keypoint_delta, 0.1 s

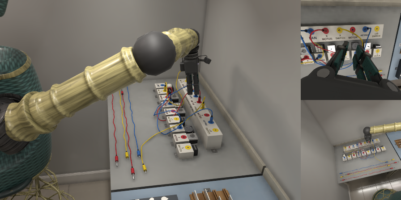R 199 603 1124, 14 98 -11, -19 -8 -98, 24. Base. Camera 810, 0 51 86, 100 -1 0

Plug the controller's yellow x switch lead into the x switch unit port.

R498492474468503510486504509 B500500500
